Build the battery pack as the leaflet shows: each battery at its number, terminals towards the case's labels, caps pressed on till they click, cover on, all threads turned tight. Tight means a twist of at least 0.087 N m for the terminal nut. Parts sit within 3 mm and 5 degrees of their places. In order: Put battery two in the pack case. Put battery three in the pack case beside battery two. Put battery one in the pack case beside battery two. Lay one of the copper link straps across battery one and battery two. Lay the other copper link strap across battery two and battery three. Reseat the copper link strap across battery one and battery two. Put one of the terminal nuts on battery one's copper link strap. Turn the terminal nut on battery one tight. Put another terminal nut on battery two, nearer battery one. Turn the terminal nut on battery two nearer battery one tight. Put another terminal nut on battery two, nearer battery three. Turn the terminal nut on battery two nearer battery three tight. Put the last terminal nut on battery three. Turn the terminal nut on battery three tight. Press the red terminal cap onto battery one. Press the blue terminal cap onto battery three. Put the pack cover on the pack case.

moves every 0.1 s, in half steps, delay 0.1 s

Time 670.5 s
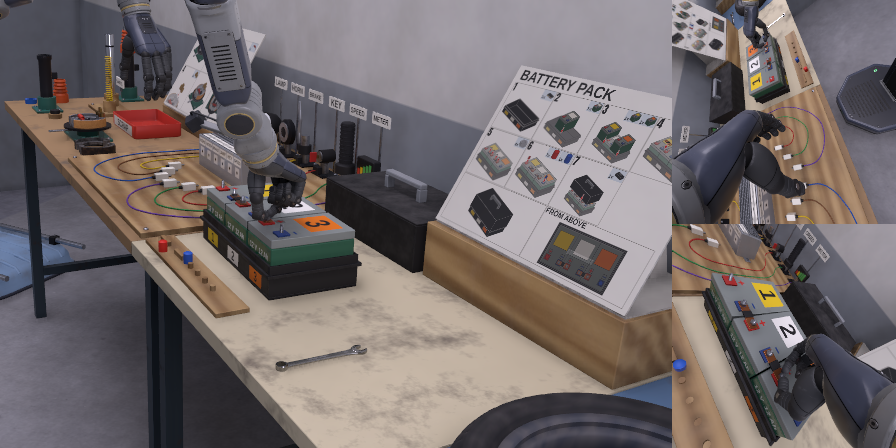C519 R479608559500600501550499586000t517535606i519555608m507545563r490543556l478541551e464494490 L401571656481597518430474566085t515503624i521403625m504403625r488402622l473406607e320532666

R494502499498590500500e501564492
R492502499498594502500e491606468
R492502497499594504500e486618484
R492502499500594502500e494598523
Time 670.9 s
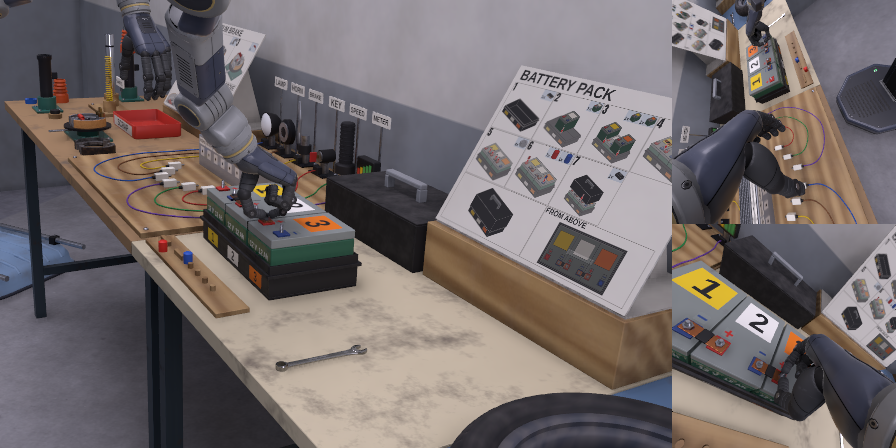C519 R479608558500600501594499535000t517535606i519555608m507545563r490543556l478541551e463507487 L401571656481597518430474566085t515503624i521403625m504403625r488402622l473406607e320532666

R492502501498594500500e499580553
R492502501498594502500e498570562
R491502503500594502500e495562566
R491502503500588500500e495546566
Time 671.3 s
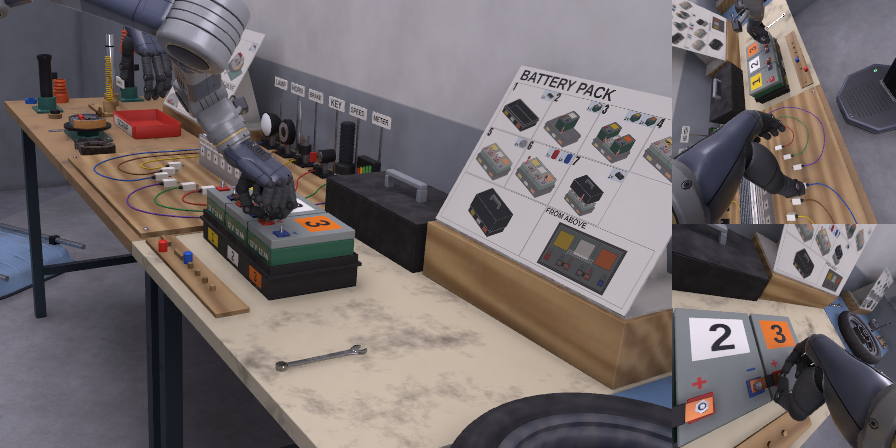C519 R478608558500600500594500466000t517535606i519555608m507545563r490543556l478541551e462525494 L401571657481597518430474566085t515503624i521403625m504403625r488402622l473406607e320532666

R493502503500556500500e498522548
R493502503500522500500
hold
R496502501
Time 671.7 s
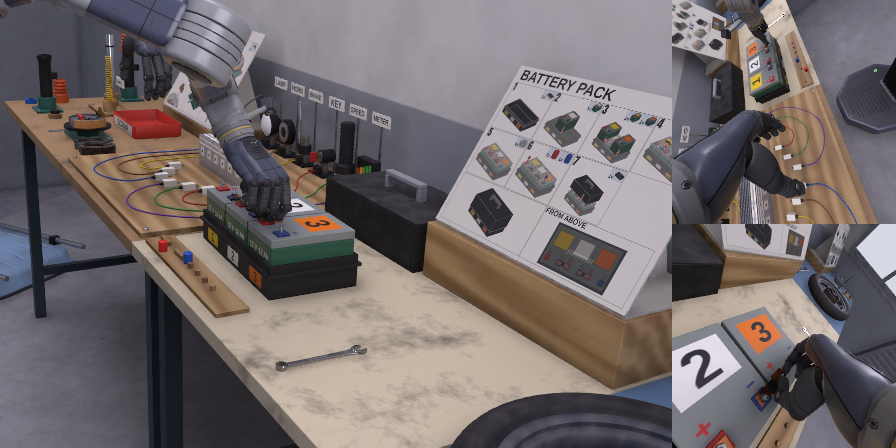C519 R478608558500600500576500436000t517535606i519556608m507545563r490543556l478541551e462530503 L401571657481597518430474566085t515503624i521403625m504403625r488402622l473406607e320532666

Rt502505498i501495497
Rt500502499i500498499
Rt500499500i500501500
Rt500497500i500502500
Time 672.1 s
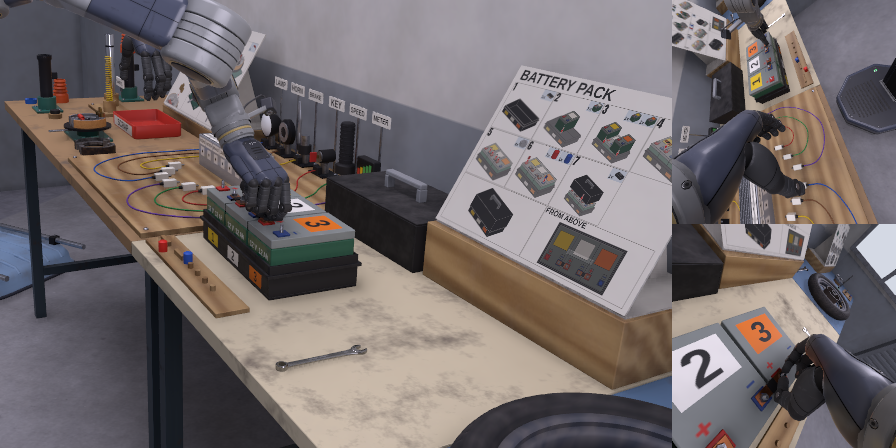C519 R478608558500600500577500436000t517536606i519556608m507545563r490543556l478541551e462530503 L401571656481597518430474566085t515503624i521403625m504403625r488402622l473406607e320532666

Rt500496500i500503500
Rt500495501i500504500
Rt500498501i499506500m500499505r500499502l501498502
Rm500499506r500498506l500498505
